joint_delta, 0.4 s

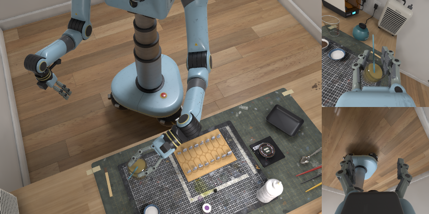R joints 30 0 86 0 -115 0, 503 -241 698, -8 0 -100, 0 -100 0, 104. L joints 43 21 65 70 -53 145, 755 304 884, 79 -52 -32, -42 -85 33, 34. Torso joints 342. Camera 991 505 1788, -47 -20 -86, -37 93 -2

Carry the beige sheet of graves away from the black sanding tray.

L459591607525430564484
